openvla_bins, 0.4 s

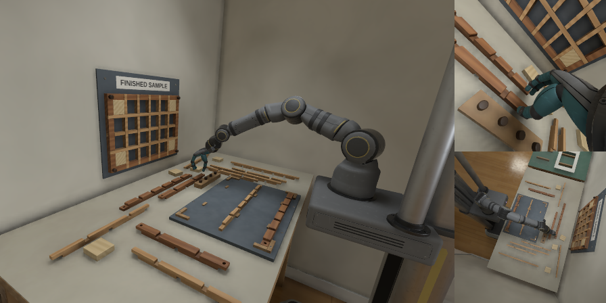R -134 81 1060, -9 96 26, -89 -20 41, 35, tips 12 16 104, 20 63 105, 6 63 105. Base. Camera 1236, 9 -96 -27

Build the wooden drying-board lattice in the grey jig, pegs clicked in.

128 128 128 128 128 128 111 128 128 128 128 128 128 128 128 128 163 206 128
